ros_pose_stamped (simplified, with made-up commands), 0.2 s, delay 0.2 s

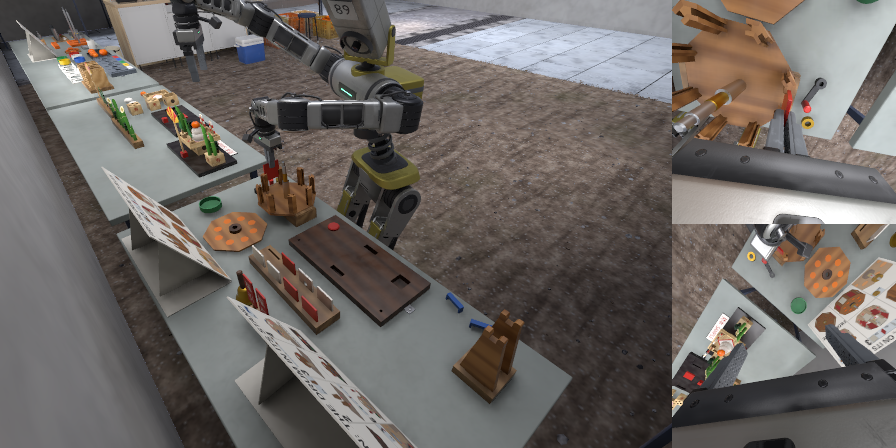R 510 -210 472, 0 0 -100, 34 94 0, 110. L 350 -136 149, -1 0 -100, 26 -97 0, 4. Base. Camera 623 1008 800, -33 -70 -63, -90 43 -1
right_pose: {position: {x: 0.5097, y: -0.2096, z: 0.4721}, orientation: {x: -0.174, y: -0.985, z: -0.001, w: 0.001}}
right_gripper: {position: 0.1100}
left_pose: {position: {x: 0.3497, y: -0.1360, z: 0.1487}, orientation: {x: 0.992, y: 0.129, z: -0.003, w: 0.000}}
left_gripper: {position: 0.0039}
base: {forward: 0.0000, left: 0.0000, turn_left: 0.000}

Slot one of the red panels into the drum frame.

left_pose: {position: {x: 0.3494, y: -0.1358, z: 0.1163}, orientation: {x: 0.992, y: 0.129, z: -0.003, w: 0.001}}
left_gripper: {position: 0.0001}
